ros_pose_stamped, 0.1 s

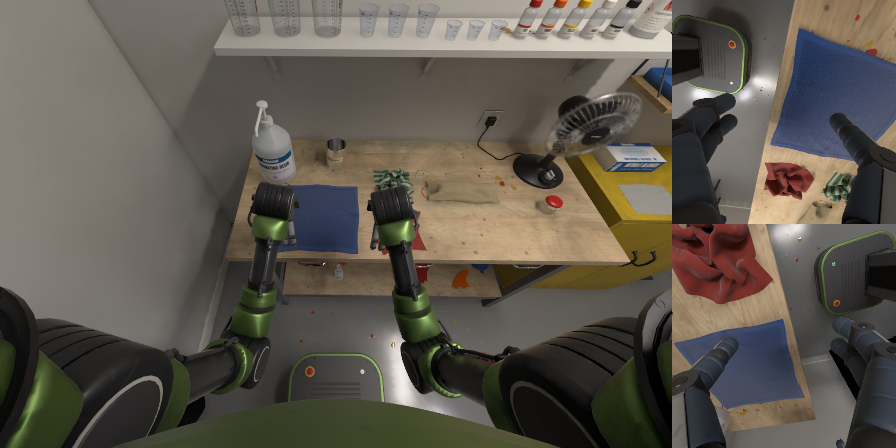R 494 -126 1105, 0 0 -100, -98 18 0, 95, tips 0 -56 145, 12 56 147, -12 56 147. L 505 143 1103, 0 0 -100, 99 13 0, 95, tips 0 56 146, 12 -55 146, -12 -56 146. Base. Head 0 58. Camera 101 3 1770, 53 0 -85, 0 -100 0
right_pose: {position: {x: 0.4936, y: -0.1264, z: 1.1048}, orientation: {x: 0.642, y: -0.767, z: 0.003, w: 0.000}}
right_gripper: {position: 0.0950}
right_thumb: {thumb_x: 0.0000, thumb_y: -0.0565, thumb_z: 0.1453}
right_index: {index_x: 0.0115, index_y: 0.0555, index_z: 0.1466}
right_middle: {middle_x: -0.0115, middle_y: 0.0558, middle_z: 0.1468}
left_pose: {position: {x: 0.5055, y: 0.1435, z: 1.1033}, orientation: {x: 0.661, y: 0.750, z: 0.000, w: 0.002}}
left_gripper: {position: 0.0947}
left_thumb: {thumb_x: 0.0000, thumb_y: 0.0563, thumb_z: 0.1455}
left_index: {index_x: 0.0115, index_y: -0.0554, index_z: 0.1465}
left_middle: {middle_x: -0.0115, middle_y: -0.0557, middle_z: 0.1464}
base: {forward: 0.0000, left: 0.0000, turn_left: 0.000}
head: {pan: 0.001, tilt: 1.013}

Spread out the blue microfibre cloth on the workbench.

right_pose: {position: {x: 0.4947, y: -0.1274, z: 1.1041}, orientation: {x: 0.641, y: -0.767, z: 0.002, w: 0.000}}
right_gripper: {position: 0.0953}
right_thumb: {thumb_x: 0.0000, thumb_y: -0.0569, thumb_z: 0.1452}
right_index: {index_x: 0.0115, index_y: 0.0550, index_z: 0.1464}
right_middle: {middle_x: -0.0115, middle_y: 0.0565, middle_z: 0.1465}
left_pose: {position: {x: 0.5066, y: 0.1424, z: 1.1032}, orientation: {x: 0.661, y: 0.750, z: 0.000, w: 0.001}}
left_gripper: {position: 0.0949}
left_index: {index_x: 0.0115, index_y: -0.0558, index_z: 0.1464}
left_middle: {middle_x: -0.0115, middle_y: -0.0558, middle_z: 0.1462}
base: {forward: -0.0172, left: 0.0449, turn_left: 0.000}
